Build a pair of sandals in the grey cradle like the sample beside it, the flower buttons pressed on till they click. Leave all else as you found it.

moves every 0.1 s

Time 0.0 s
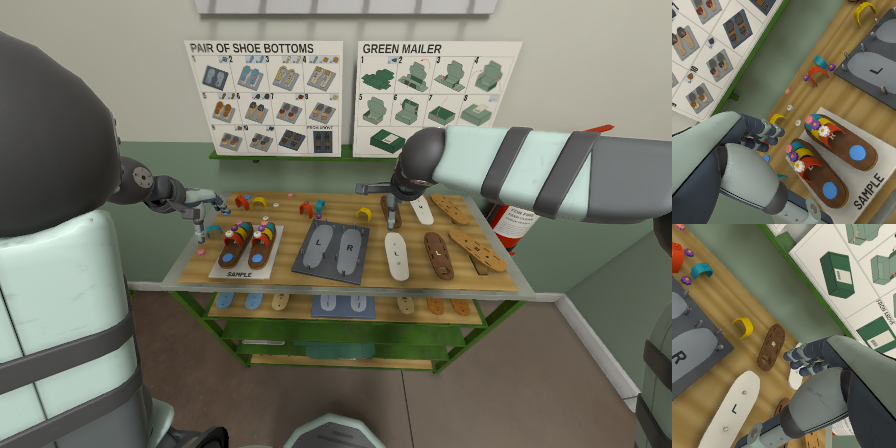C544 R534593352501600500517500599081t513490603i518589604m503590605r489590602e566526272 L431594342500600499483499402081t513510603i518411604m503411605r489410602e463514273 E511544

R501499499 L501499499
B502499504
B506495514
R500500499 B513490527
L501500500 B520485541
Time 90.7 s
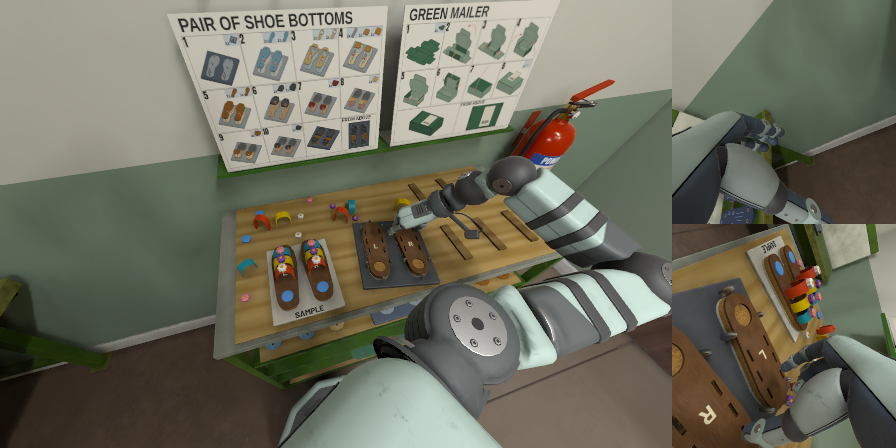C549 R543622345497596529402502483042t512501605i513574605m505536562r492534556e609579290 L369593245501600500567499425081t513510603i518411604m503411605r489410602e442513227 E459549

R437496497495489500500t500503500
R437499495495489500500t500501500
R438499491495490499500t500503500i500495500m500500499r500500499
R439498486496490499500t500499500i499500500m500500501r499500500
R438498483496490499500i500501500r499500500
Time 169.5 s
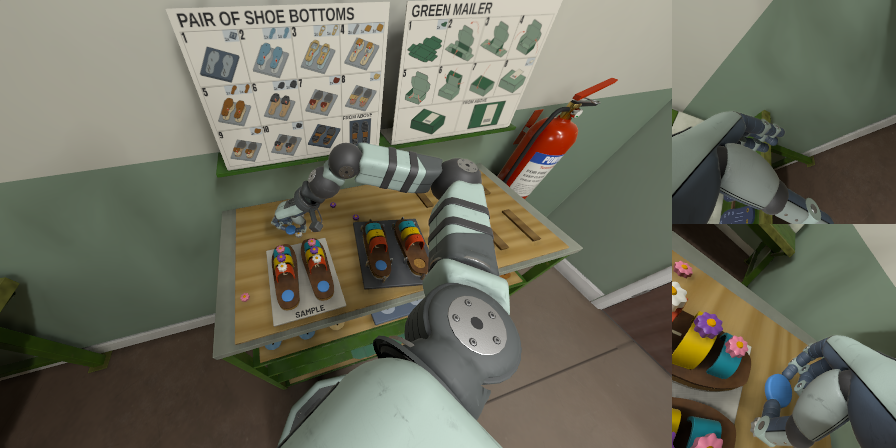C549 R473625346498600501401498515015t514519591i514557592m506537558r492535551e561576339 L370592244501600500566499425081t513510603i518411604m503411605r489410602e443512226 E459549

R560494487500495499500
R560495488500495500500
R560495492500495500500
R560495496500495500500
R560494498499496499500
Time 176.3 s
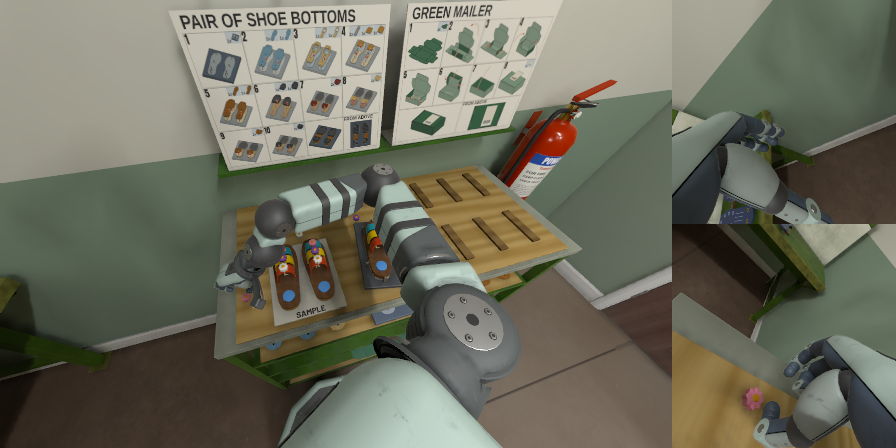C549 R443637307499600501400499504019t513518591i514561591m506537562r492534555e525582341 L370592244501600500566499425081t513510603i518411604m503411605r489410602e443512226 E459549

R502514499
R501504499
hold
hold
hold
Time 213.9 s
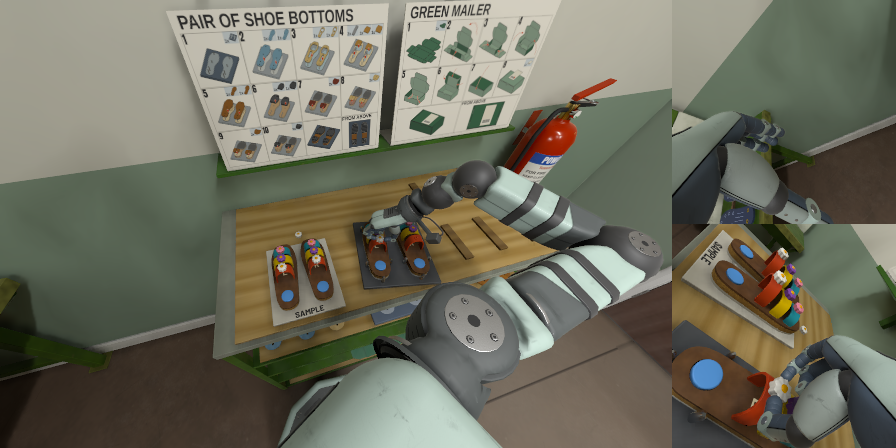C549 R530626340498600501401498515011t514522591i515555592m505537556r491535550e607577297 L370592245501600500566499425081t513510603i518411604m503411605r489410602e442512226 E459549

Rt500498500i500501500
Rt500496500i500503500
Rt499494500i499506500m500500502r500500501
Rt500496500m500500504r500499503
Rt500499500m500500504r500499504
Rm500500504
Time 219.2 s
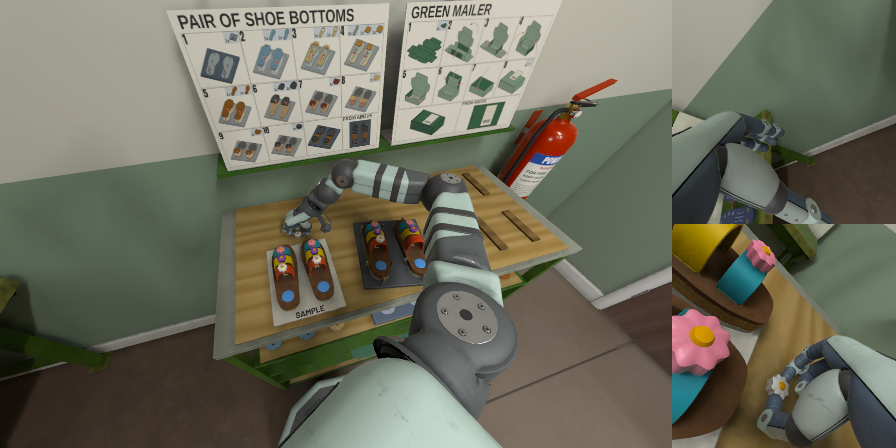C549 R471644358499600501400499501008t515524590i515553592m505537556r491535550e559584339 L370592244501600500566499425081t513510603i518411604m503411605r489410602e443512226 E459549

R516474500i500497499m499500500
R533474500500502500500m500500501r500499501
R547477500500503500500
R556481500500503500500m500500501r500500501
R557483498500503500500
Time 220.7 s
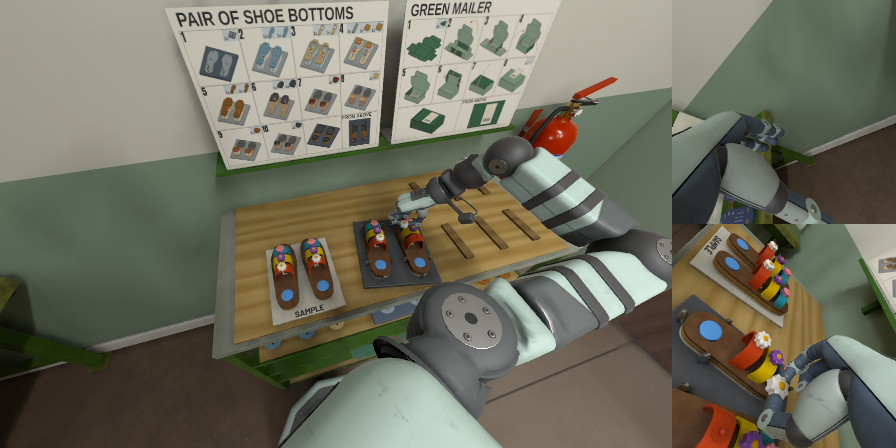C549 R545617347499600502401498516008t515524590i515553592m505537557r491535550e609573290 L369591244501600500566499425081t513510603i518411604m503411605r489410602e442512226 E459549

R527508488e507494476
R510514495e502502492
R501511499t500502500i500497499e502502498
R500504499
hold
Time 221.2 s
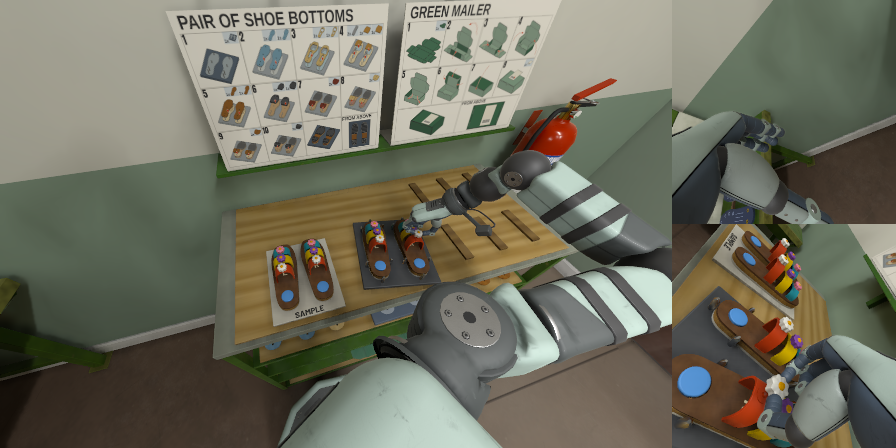C549 R555622343498600501401498517009t515524591i515553592m505537557r491535550e611573283 L369592245501600499566499425081t513510603i518411604m503411605r489410602e442512226 E459549

hold
hold
hold
R501503500
R502506501
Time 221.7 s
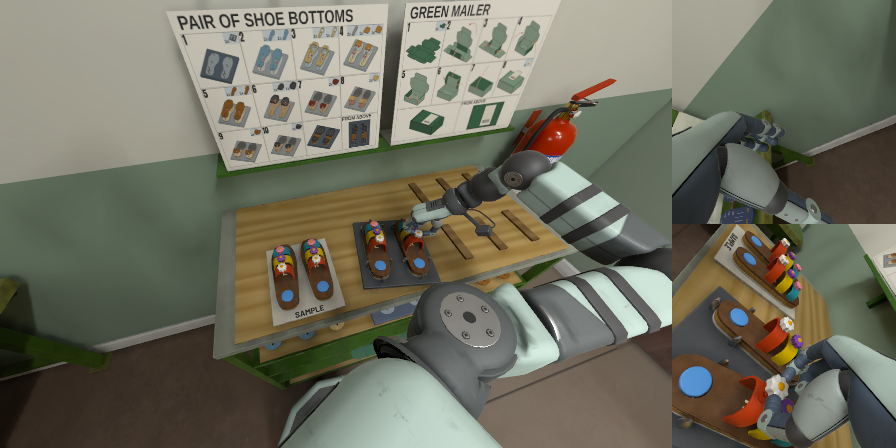C549 R555623343499600501401498517009t515524591i515553592m505537557r491535550e611573284 L369592245501600500567499425081t513510603i518411604m503411605r489410602e442512226 E459549

R501507500
R500506499t500502499i500498499
R500504499t500501500i500499500
Rt500499500i500501500
hold
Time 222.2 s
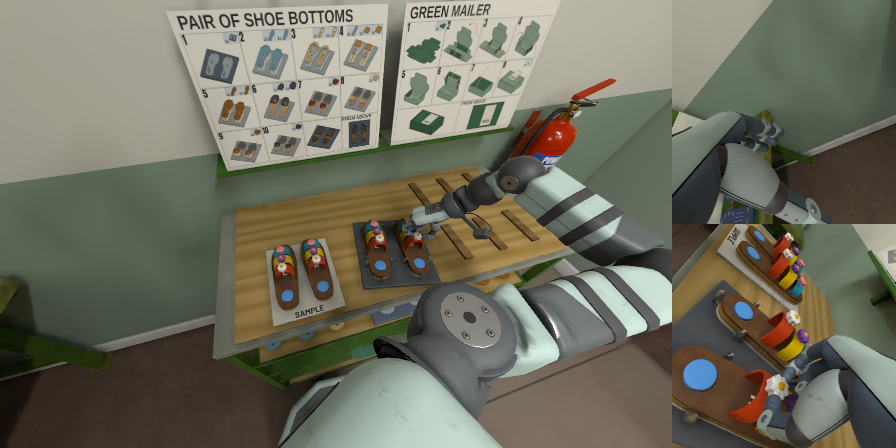C549 R556626344499600501401498517009t515523591i515553592m505537557r491535550e611573284 L369592245501600500567499425081t513510603i518411604m503411605r489410602e442512226 E459549

Rt500499500i500501500
Rt500498500i500501500
Rt500496500i500503500
Rt499495500i499506500m500500502r500500502
Rt499497500m500500504r500499503
Rm500500504r500499504
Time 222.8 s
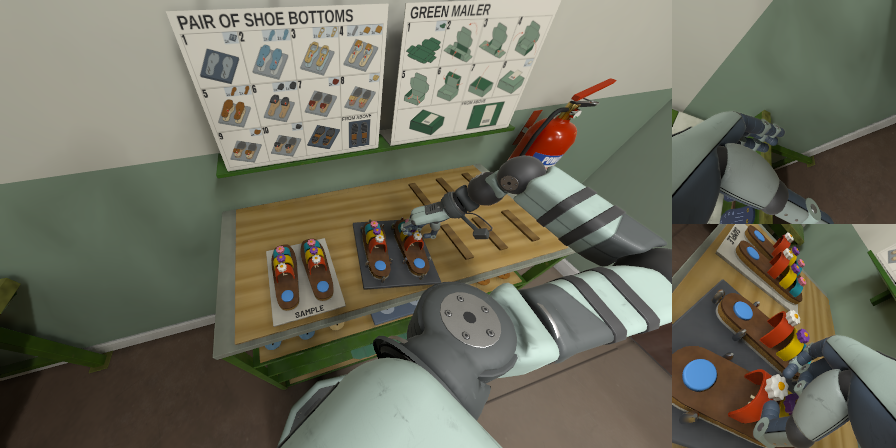C549 R556626344499600501401498517018t514518591i514560592m505537559r491534552e611573284 L369592245501600500566499425081t513510603i518411604m503411605r489410602e442512226 E459549

Rt500501499m500500503
R500498498m500500502r500500502
R500493498
R500486498m500500501r500500501
R500482499
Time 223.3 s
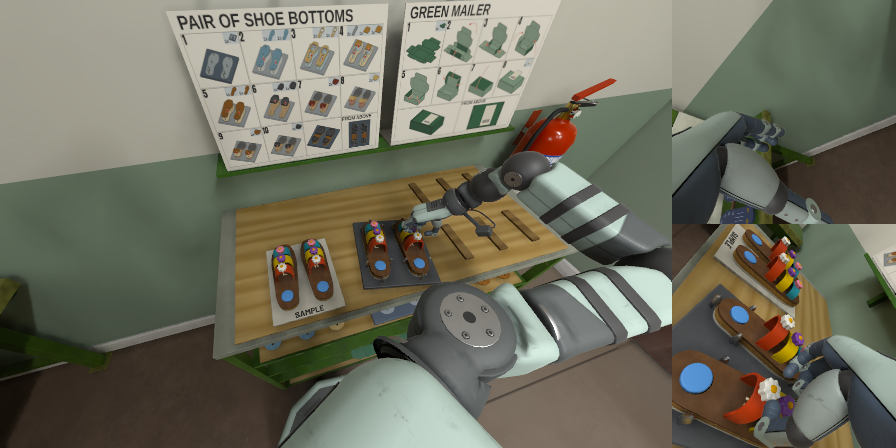C549 R556623343498600501401498517017t514519590i514560592m505537562r491534555e611573283 L369592245501600500566499425081t513510603i518411604m503411605r489410602e442512226 E459549

R500482499
R499489499
hold
R500499499
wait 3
Rt500499501i500501501
Rt501495507i499506508
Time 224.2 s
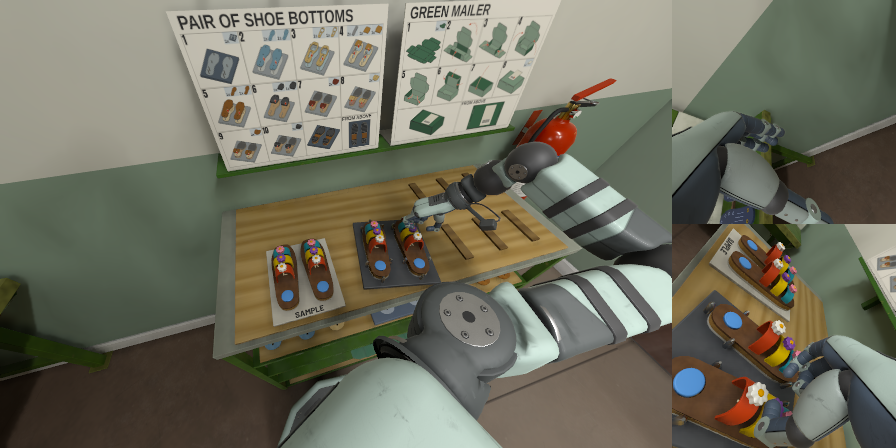C549 R556619344499600501401498517017t514519590i514560592m505537562r491534555e610572284 L369592245501600500566499425081t513510603i518411604m503411605r489410602e442512226 E459549

Rt500485513i498517512
Rt500476512i499523510
Rt500476506i500519504
Rt499484501i501512500
hold
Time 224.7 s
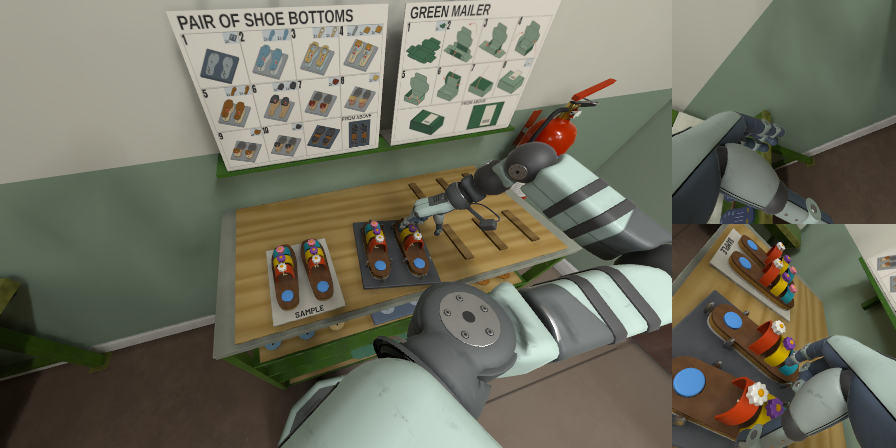C549 R556619343499600501401498517057t514492604i512586604m505537562r491534555e610572284 L369592245501600500566499425081t513510603i518411604m503411605r489410602e442512226 E459549

hold
Rt499499500i500501500
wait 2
R499497498t500506501i500498500
R499496498t500509501i500495501
R499496498t500511501i500493501
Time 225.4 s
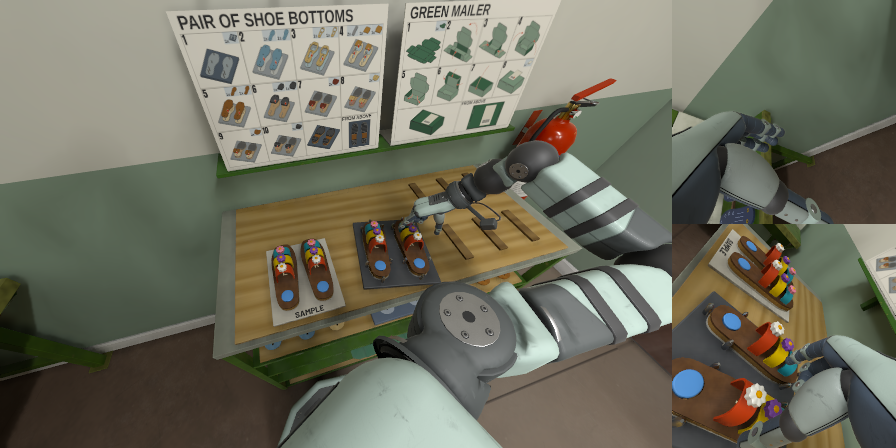C549 R555618343499600501401498517053t513496604i513586604m505537562r491534555e610572284 L369592245501600500567499425081t513510603i518411604m503411605r489410602e442512226 E459549

R499496498500499500500t500511500i500491501
R498496499t500511500i500490501
R498496499500498500500t500511500i500489500e499494502
R497497498500496499500t500511500i500489500e498490503
R495498498500493499500t500507500i500488500e499489505
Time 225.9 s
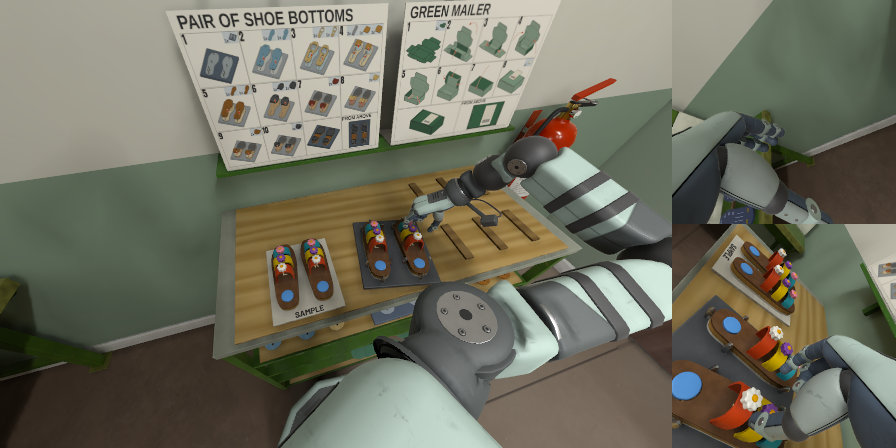C549 R554616343499600501401499512029t513512604i513570605m505537562r491534555e610569285 L369592245501600500566499425081t513510603i518411604m503411605r489410602e442512226 E459549

R494498498501492500500i500489500
R494498498500492500500i500495500
R495499498500492500500t500502500i500496500
R495499498500492500500t500503500
R495500498500494500500t500499500i500499500
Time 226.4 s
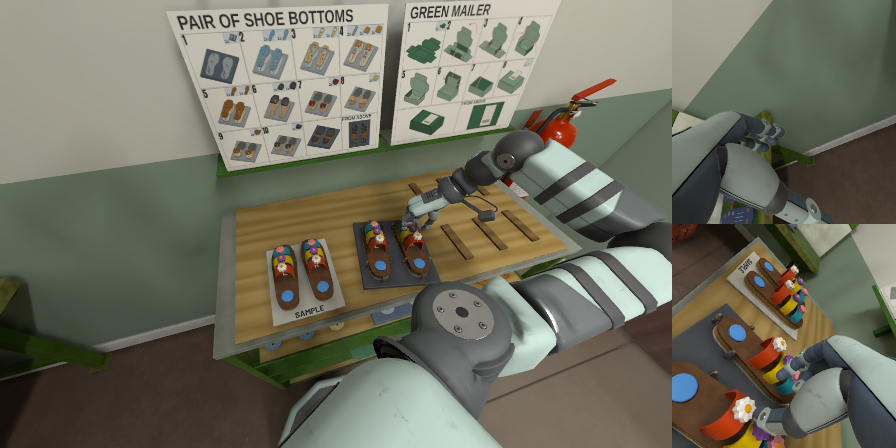C549 R551616343499600501400499498021t513516604i513562605m505537562r491534555e608567290 L369592245501600500567499425081t513510603i518411604m503411605r489410602e442512226 E459549

R496500498500496500500t500505499i500495499m500500499r500500499
R497501498500497500500t500501500i500499500m500500501r501500500
R498501498500497500500t500502500i500498500
R498502498t500505499i500495499m500500499r500500499
R498501498501498500500t500501500i500499500m501500500r500500501
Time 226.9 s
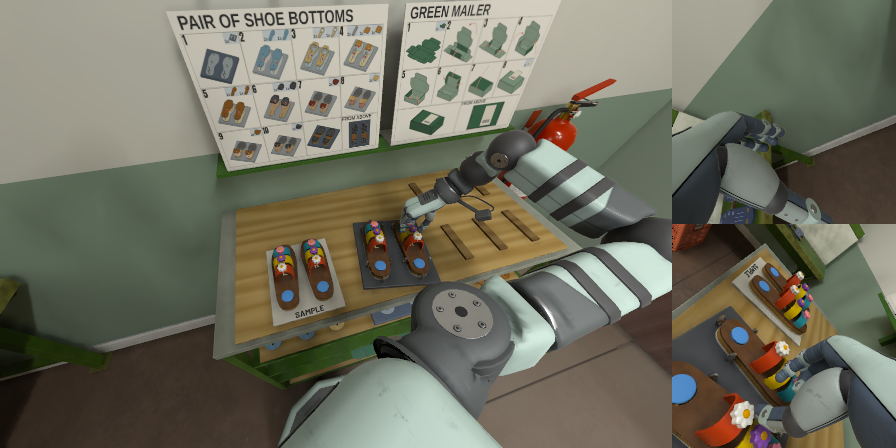C549 R550617343499600501400499493017t513518604i513559605m505537562r492534555e608567292 L369592244501600500567499425081t513510603i518411604m503411605r489410602e442512226 E459549

Ri500502500m500500501
Rm500500501r500500501
hold
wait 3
R500500498
hold
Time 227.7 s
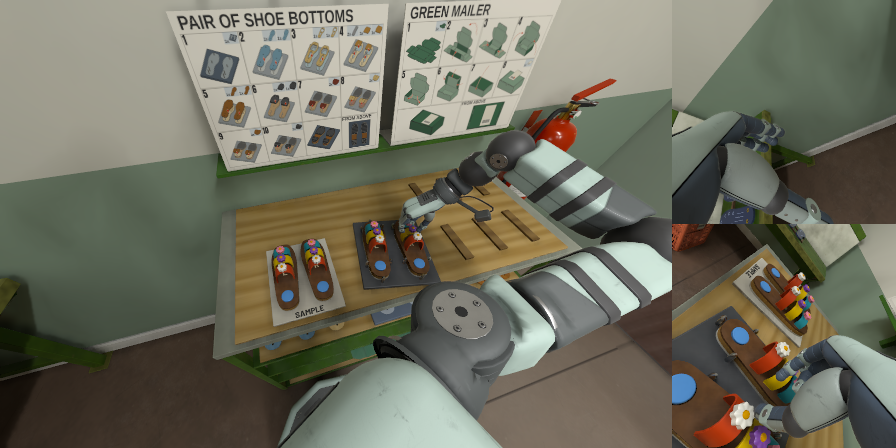C549 R550617342499600502400499492018t512518604i513561605m505537563r492534556e608567292 L369592244501600500567499425081t513510603i518411604m503411605r489410602e442512226 E459549

hold
hold
R500502499
R500505499499499500500
R500506499
R500506499
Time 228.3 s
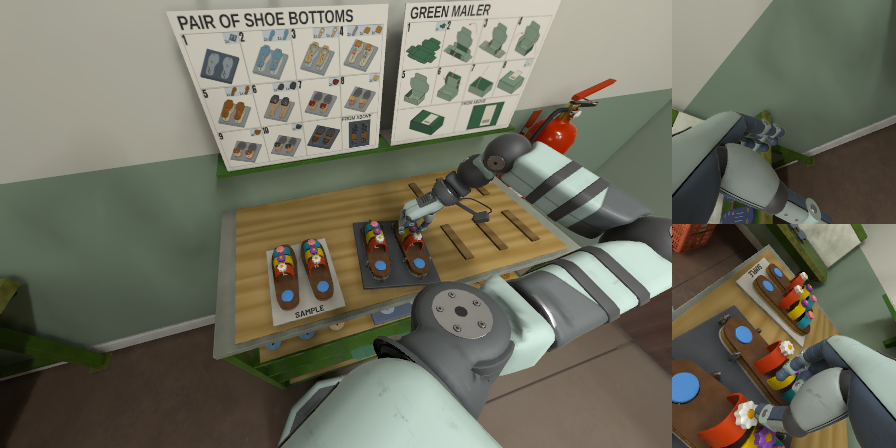C549 R550619342499600500400499491018t512518604i513561605m505537563r492534556e608567292 L369592245501600500567499425081t513510603i518411604m503411605r489410602e442512226 E459549

R500506498
R501506497
R501508497
R502509498
R502510499
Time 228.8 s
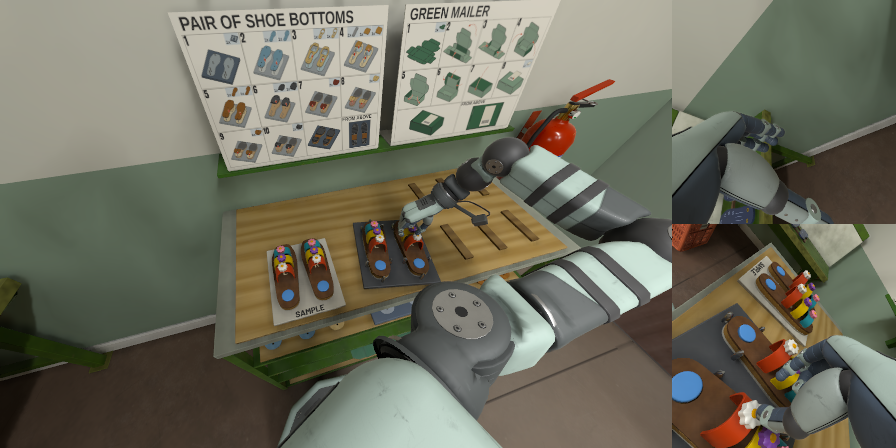C549 R550621343499600501400499491017t511519604i513561605m505537563r492534556e608568293 L370592245501600500567499425081t513510603i518411604m503411605r489410602e442512227 E459549

R502512499t502499501
hold
hold
R502511499t503498502
hold
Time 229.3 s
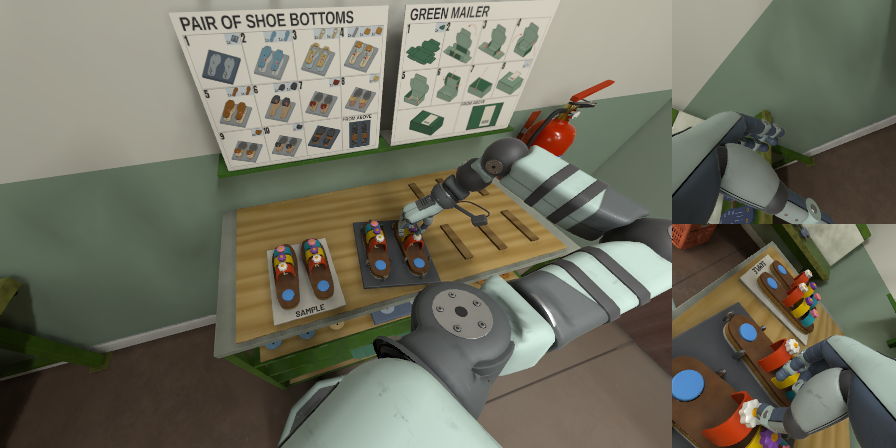C549 R550621343500600502400500491017t511519604i513561605m505537563r492534556e608568293 L370592245501600500567499425081t513510603i518411604m503411605r489410602e442512228 E459549

R502510499t503497502
R501506499499500501500t504497502
R500501500500500500500
R500496506
R499494512499500502500t503497501
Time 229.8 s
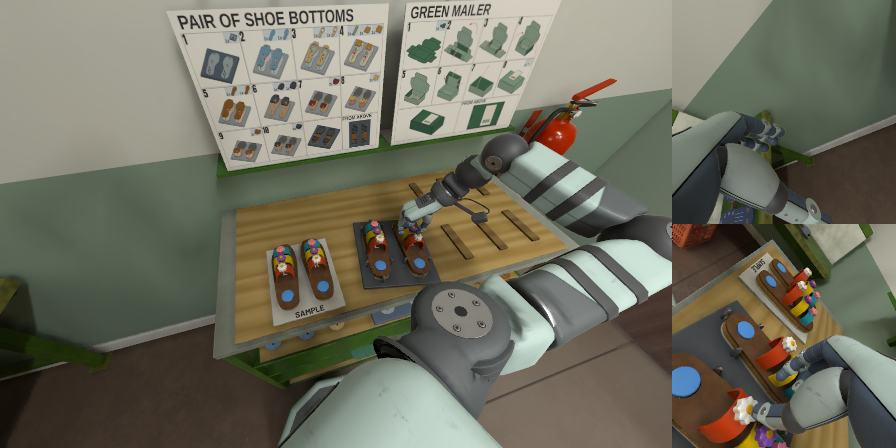C549 R550620344501600502400501491019t515517606i513561605m505537563r492534556e607567293 L369592245501600500566499425081t513510603i518411604m503411605r489410602e442512226 E459549

R498497518t500499500
R498504520t498501499
R498508514500500501500
R499509505
R501508498
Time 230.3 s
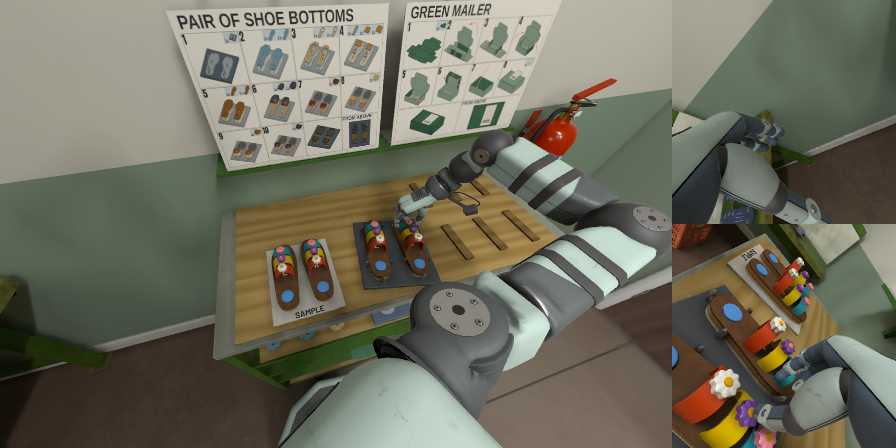C549 R549623351498600501400499490019t513518605i513561605m505537563r492534556e605568300 L370592244501600500566499425081t513510603i518411604m503411605r489410602e442512226 E459549

R501507496
R501509497
R502510498t501500500
R502512498
R502513497
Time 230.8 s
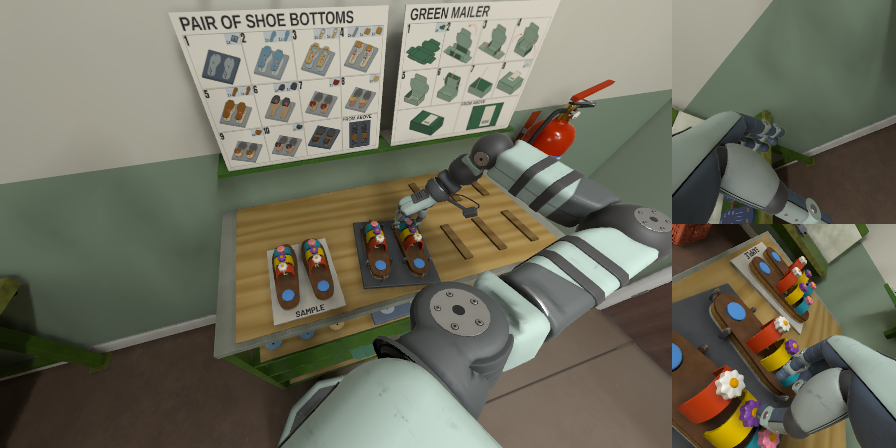C549 R550624351499600502400499491018t511518604i513561605m505537563r492534556e605568300 L370592245501600500566499425081t513510603i518411604m503411605r489410602e442512227 E459549

Rt503499501
R502512498
hold
R502512499498500501500t505499502
Rt506499502
R501506499499500501500
R500500500500500500500t507498502
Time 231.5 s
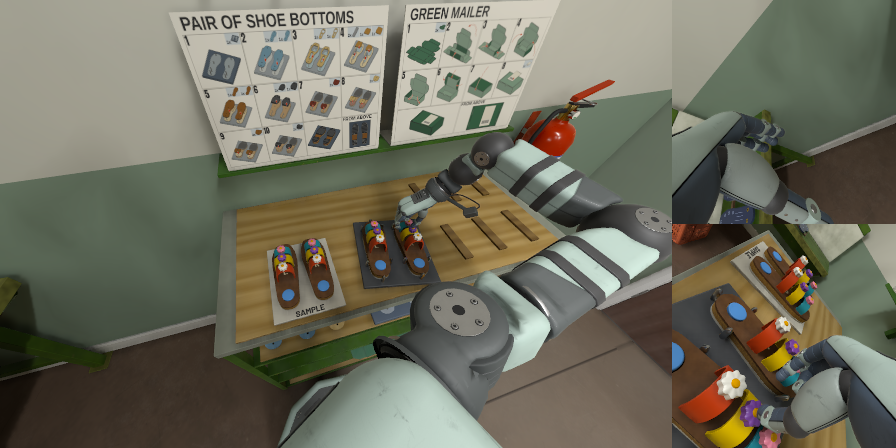C549 R550623351500600502400500491017t511519604i513561605m505537563r492534556e605568300 L370592245501600500567499425081t513510603i518411604m503411605r489410602e442512227 E459549

R499496505
R499494511499500502500
R499497518499500502500t500499500
R498503521499500501500t497501499
R498508514t496501499
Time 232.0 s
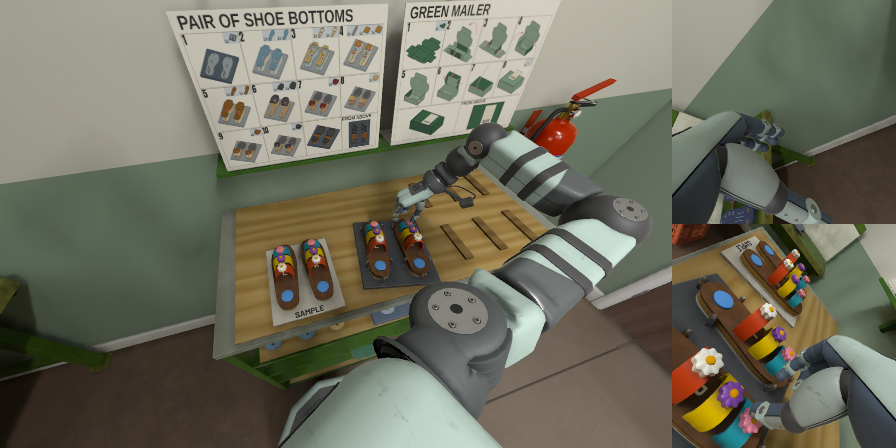C549 R549623358499600501400499490019t516517605i513561605m505537563r492534556e601569306 L369592244501600500566499425081t513510603i518411604m503411605r489410602e442512226 E459549

R499509504
R500508498
R501507496
R502509496
R502510498
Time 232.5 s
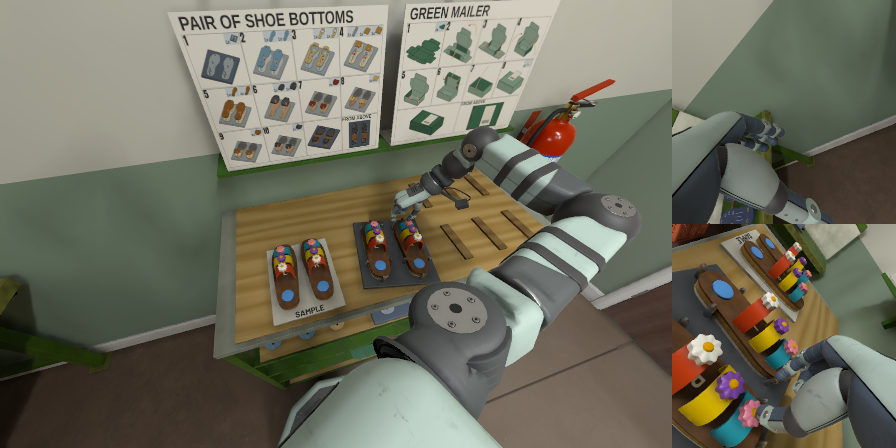C549 R549626359499600502400499490018t511518604i513561605m505537563r492534556e601570308 L370592245501600500567499425081t513510603i518411604m503411605r489410602e442512227 E459549

R502512498
R502513498
R502513498t503499501
Rt504499501
Rt505499501
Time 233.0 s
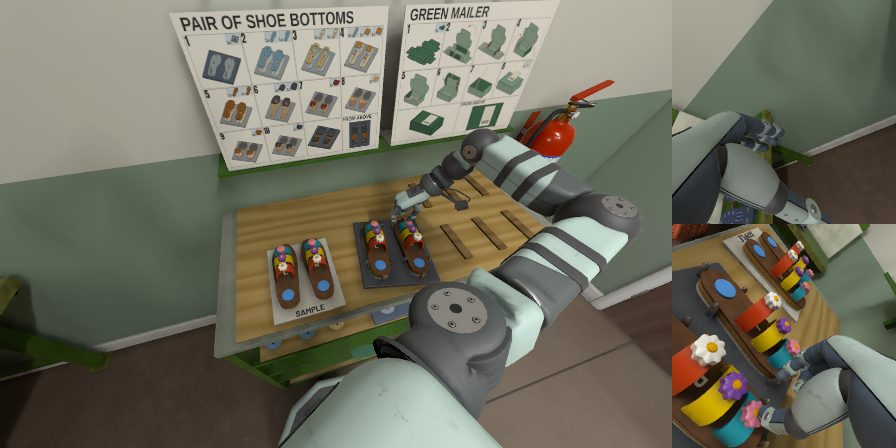C549 R549626360500600503400500491017t510519603i513561605m505537563r492534556e602570308 L370592245501600500567499425081t513510603i518411604m503411605r489410602e442512228 E459549

Rt506499502
R502512499
R501506499499500501500t507498502
R500500499500500500500
R496493498t508498501
R491487497
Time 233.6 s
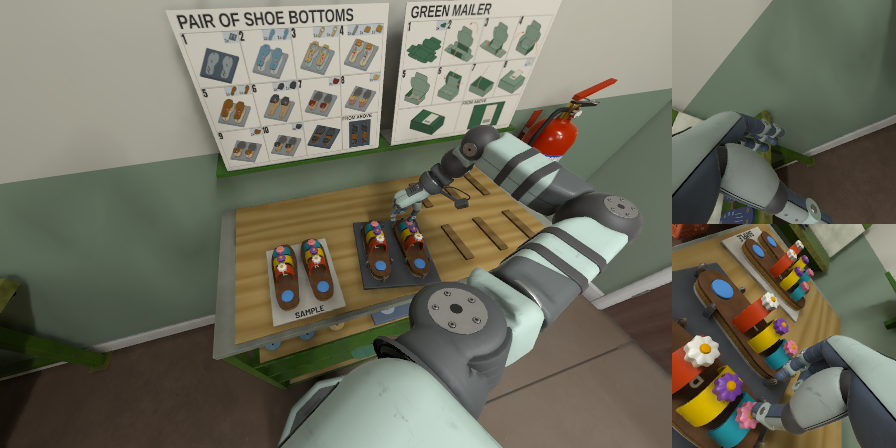C549 R548624358501600502400501490019t516517605i513561605m505537563r492534556e601570306 L369592244501600499566499425081t513510603i518411604m503411605r489410602e442512226 E459549

R478487496499500502500t500499500
R465493496t496501499
R459498497
R459500498
R463503497499500501500t498500500
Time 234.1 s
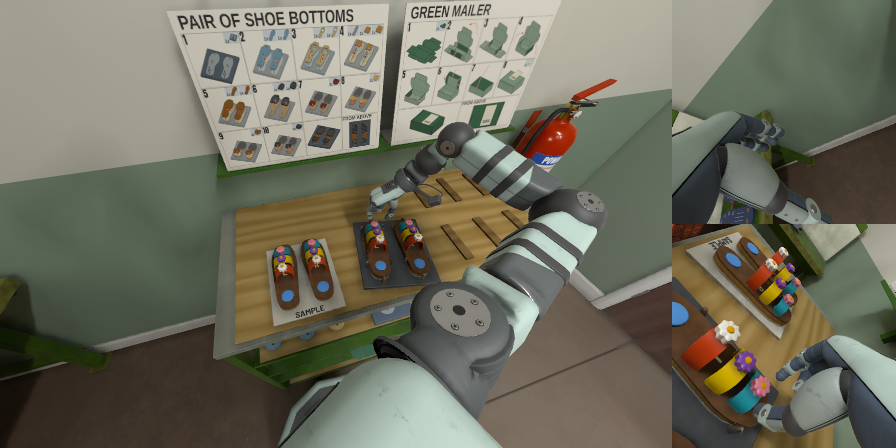C549 R529622357500600501400500490018t513518604i513561605m505537563r492534556e597573313 L370592244501600500567499425081t513510603i518411604m503411605r489410602e442512226 E459549

R469504497t499500500
R481507497
R493509498
R500509498
R503509498
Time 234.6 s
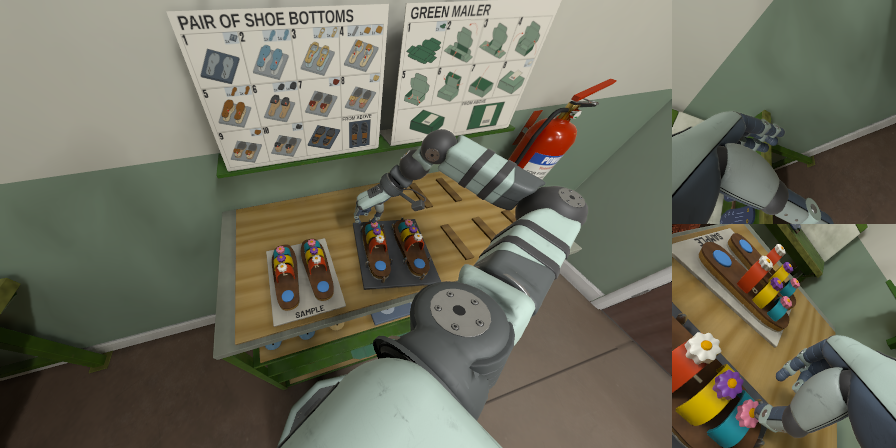C549 R523625357499600501400499490017t512519604i513561605m505537563r492534556e594575317 L370592244501600500567499425081t513510603i518411604m503411605r489410602e443512226 E459549

R503511498
R503513498
R503515499t501498501
R504517499
Rt502496502
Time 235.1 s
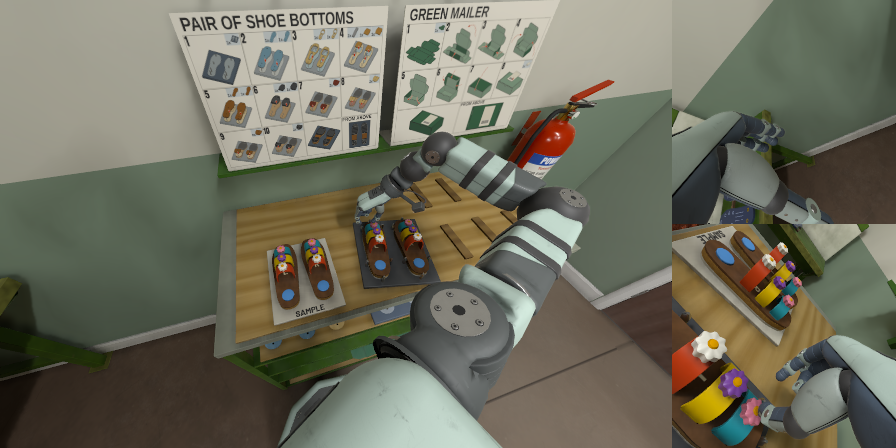C549 R523626358499600502400499491015t511521603i513561605m505537563r492534556e595575318 L369592245501600500566499425081t513510603i518411604m503411605r489410602e442513228 E459549

hold
Rt504494503
Rt504493503
R502515499t504492503
R502509499499500500500t505492503
R501500499t505492502
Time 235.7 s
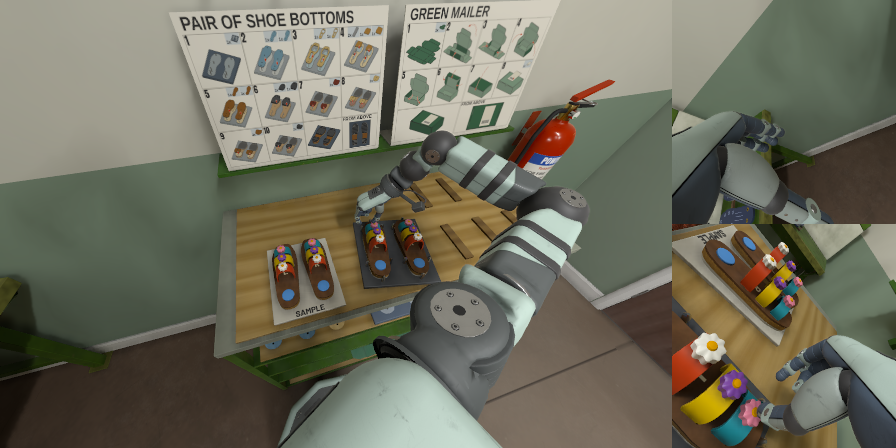C549 R523625357500600503400501491016t512520605i513561605m505537563r492534556e595575318 L370592245501600500567499425081t513510603i518411604m503411605r489410602e442512227 E459549

R501491498t505491502
R502484494
R502485482t499500499
R501493473500500501500t497504498e513490483
R500501478499500501500t497505498
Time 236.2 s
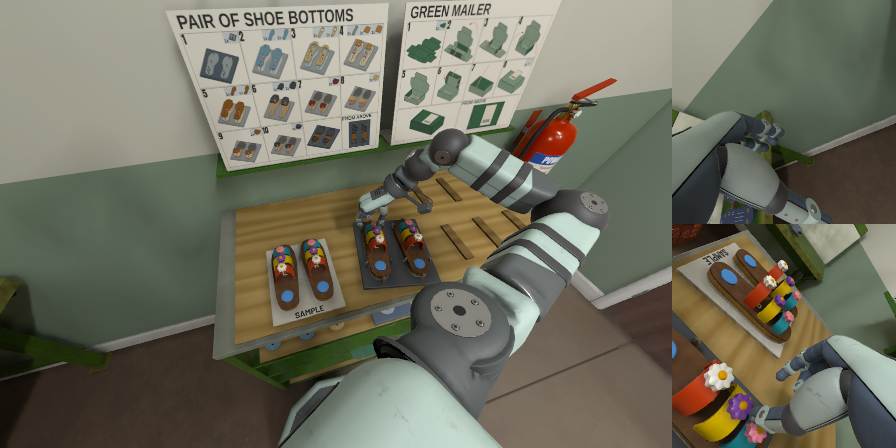C549 R523621350499600502400499491022t514515605i513561605m505537563r492534556e597573313 L370592244501600500567499425081t513510603i518411604m503411605r489410602e442512226 E459549

R500506490
R500508498
R500508499
R501508498
R502510498t499501501
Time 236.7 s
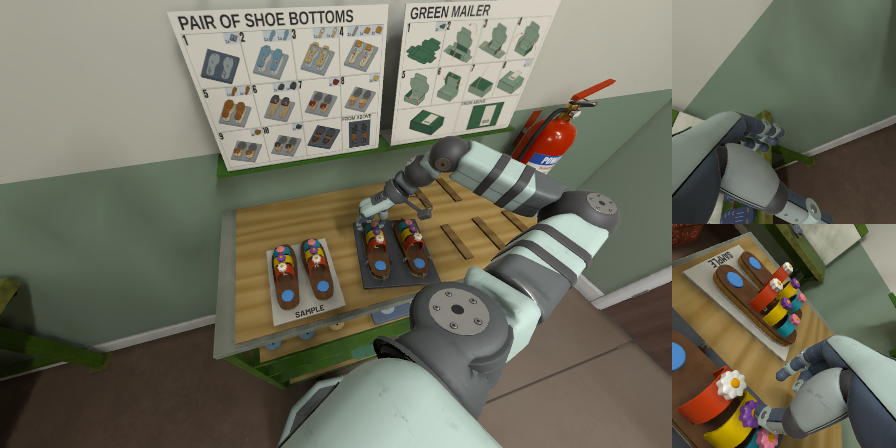C549 R524623349499600501400499491019t513518604i513561605m505537563r492534556e599572311 L370592245501600500566499425081t513510603i518411604m503411605r489410602e442512227 E459549

R502511499
R502512500
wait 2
R501513500
hold
R501512499t500499501
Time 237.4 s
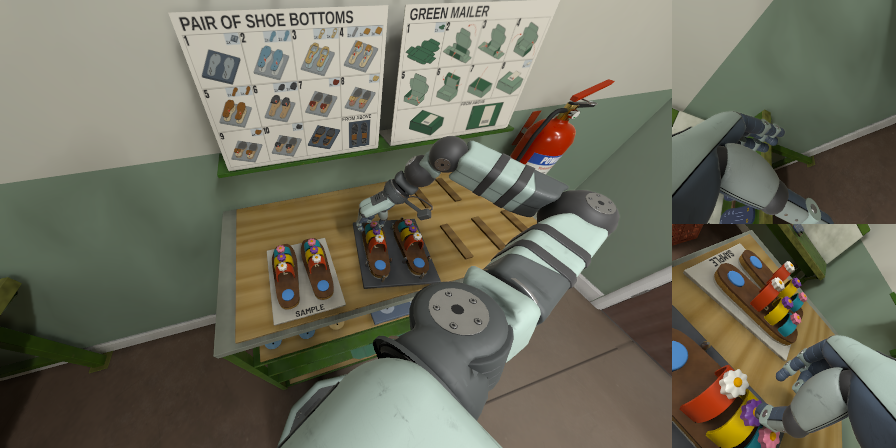C549 R524623349500600502400500491017t512519604i513561605m505537563r492534556e599572312 L369592245501600500566499425081t513510603i518411604m503411605r489410602e442512228 E459549

R501506499
R501499499500500500500t501498501
R500491499t502498501
R500483495500500501500t502497501
R500485483499500502500t500499500
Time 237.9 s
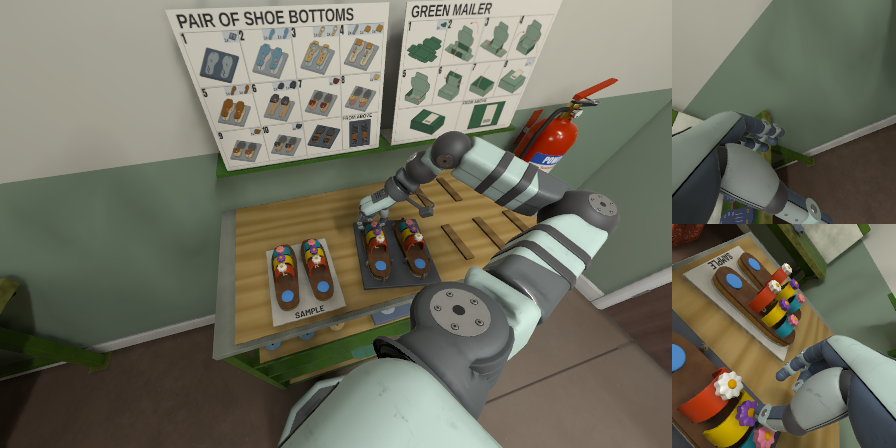C549 R524620347500600501400500491019t513517605i513561605m505537563r492534556e599572310 L370592244501600499566499425081t513510603i518411604m503411605r489410602e443512226 E459549

R500493473t500500499
R500502478
R500506490
R500508498
R501508499
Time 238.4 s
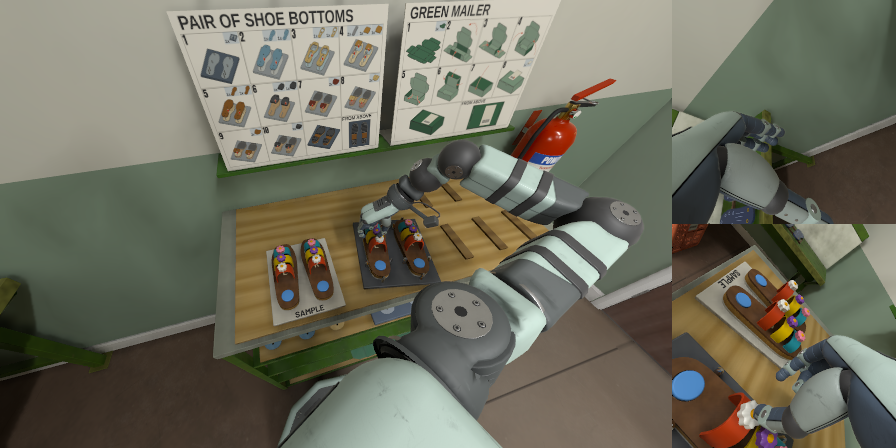C549 R524620340499600501400499491019t513517604i513561605m505537563r492534556e602571306 L370592245501600500566499425081t513510603i518411604m503411605r489410602e442512226 E459549

R502508498
R502509498t499500501
R502511499t499500501
R502512500
R502512500
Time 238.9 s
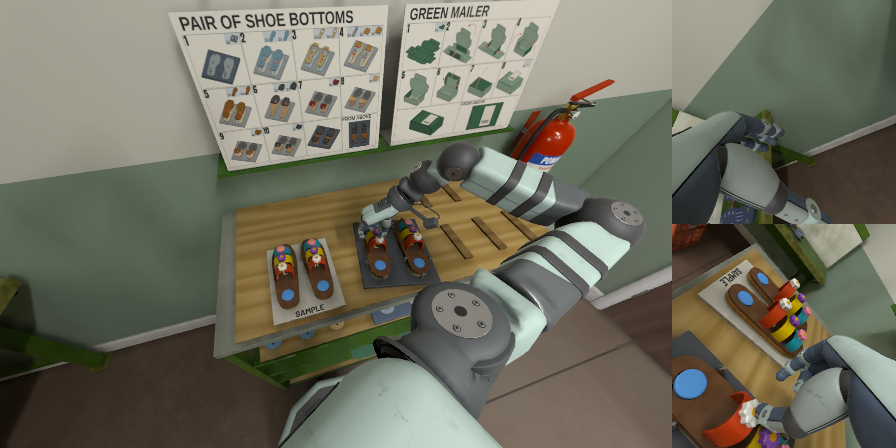C549 R524621341499600501400499491017t513519604i513561605m505537563r492534556e602571307 L369592245501600500567499425081t513510603i518411604m503411605r489410602e442512228 E459549

Rt500499502
hold
R501512500499499501500t500498502
hold
R501512500t500497501
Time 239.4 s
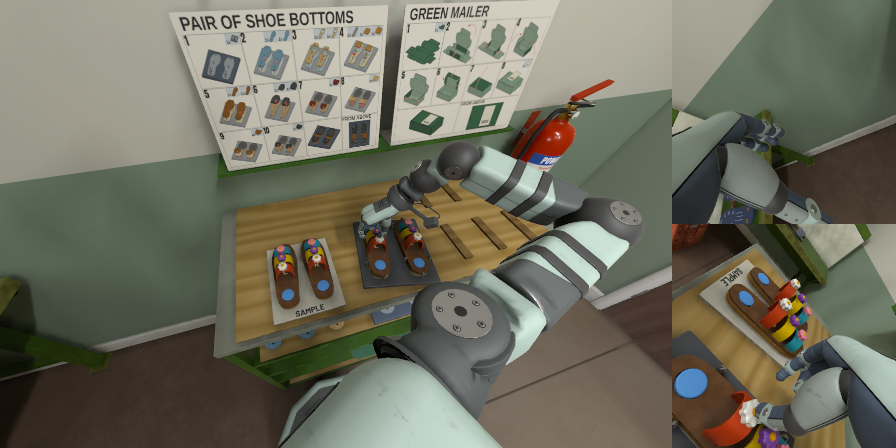C549 R524621341500600502400500491017t513519604i513561605m505537563r492534556e602571307 L369592245501600500567499425081t513510603i518411604m503411605r489410602e442512228 E459549

R501507500499500501500
R501500499500500500500
R499493499t500497501
R496485500500501501500t500494501i500502500
R487478504500507501500t500494500i500505500
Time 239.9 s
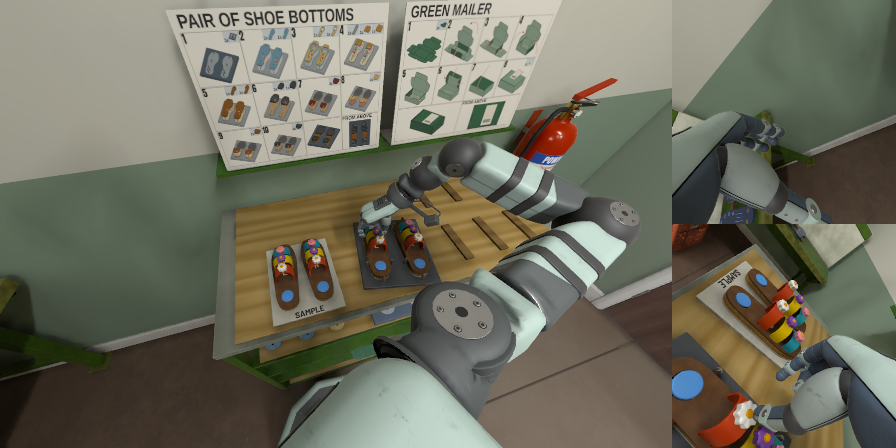C549 R524618340500600501400501491020t512516605i513561605m505537563r492534556e602571306 L370592244501600499566499425081t513510603i518411604m503411605r489410602e442512226 E459549

R476475509500515501500t500492499i499508500
R467476515500521500500t500491499i499510500
R463479518500524500500t501490499i500511500
R464482515500524501500t500489500i500512500
R467484509500521501500t500488500i500512500e467501531 Le499500499
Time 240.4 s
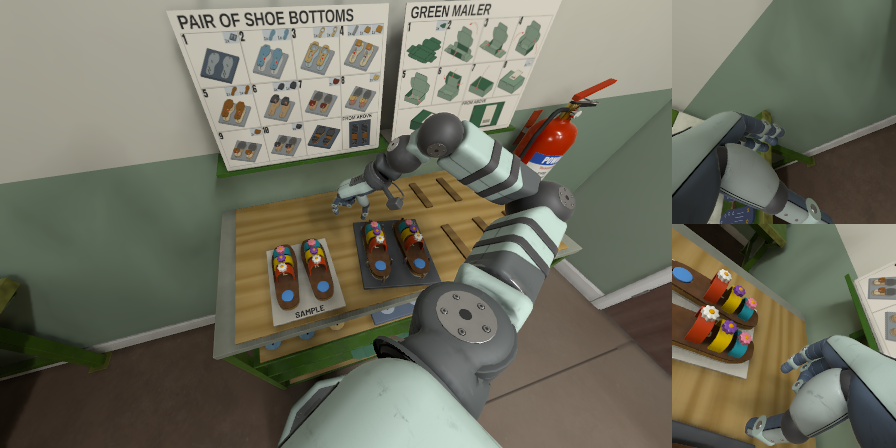C549 R508606347500600501404500527040t513504605i512576605m505537563r492534556e590575322 L370592244501600500567499425081t513510603i518411604m503411605r489410602e443512226 E459549

R470485504500519500500t500488499i500511499e469492525
R474485498501517500500t500490498i500509498e473482518
R477487493501516500500e478476512
R478488492501515500500e480470508
R479487486500516500500e480464505
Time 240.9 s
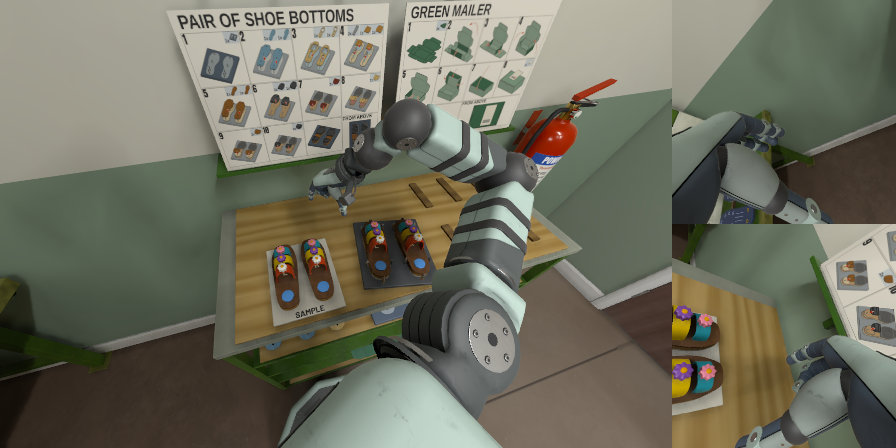C549 R494600347500600501417500555060t512490603i512588603m505537563r492534556e576565331 L370592244501600500567499425081t513510603i518411604m503411605r489410602e443512226 E459549

R481485476500518501500t500499500e477454499
R484484473500517501500e476451493
R485486480501512500500e478459492
R488490488500507500500e482473494
hold
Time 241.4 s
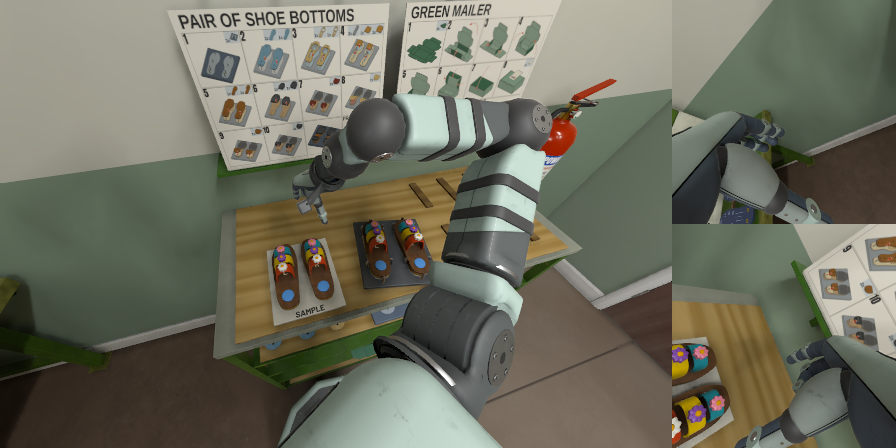C549 R486593338500600502433499574061t512489603i512589603m505537563r492534556e565544329 L370592244501600500567499425081t513510603i518411604m503411605r489410602e443512226 E459549

R499499499
hold
hold
hold
hold
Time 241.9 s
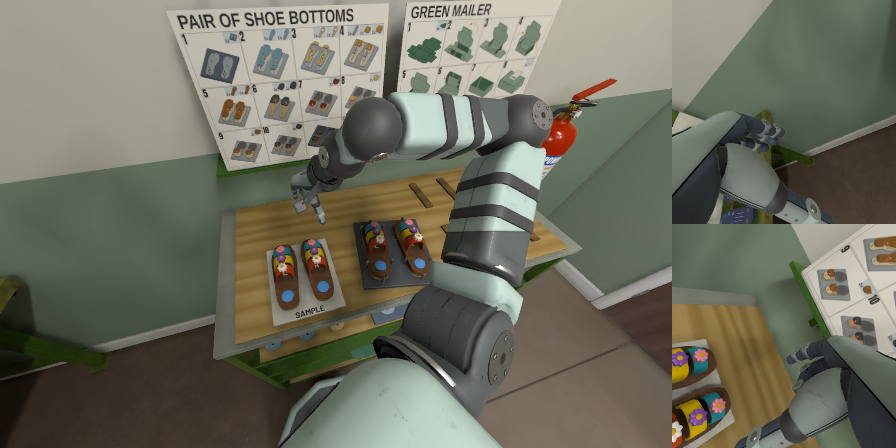C549 R485593337500600502433499574061t512489603i512589603m505537563r492534556e564544328 L370592244501600500566499425081t513510603i518411604m503411605r489410602e443512226 E459549

hold
hold
hold
hold
hold
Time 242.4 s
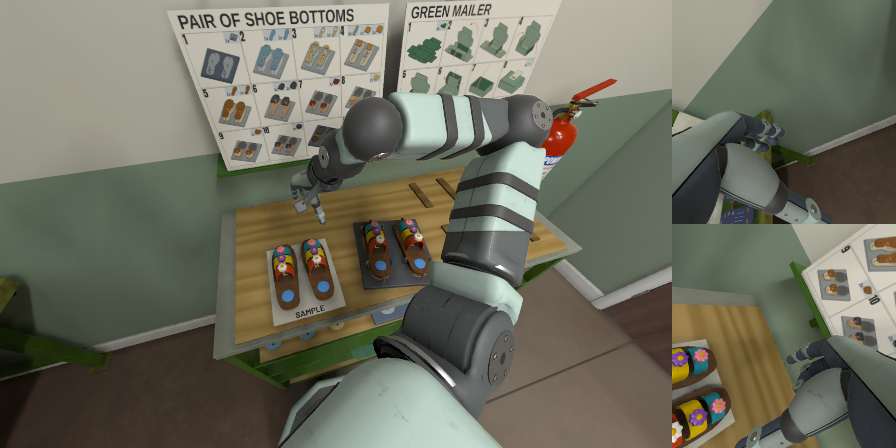C549 R485593337500600502433499574061t512489603i512589603m505537563r492534556e565544328 L370592244501600500566499425081t513510603i518411604m503411605r489410602e443512226 E459549

hold
hold
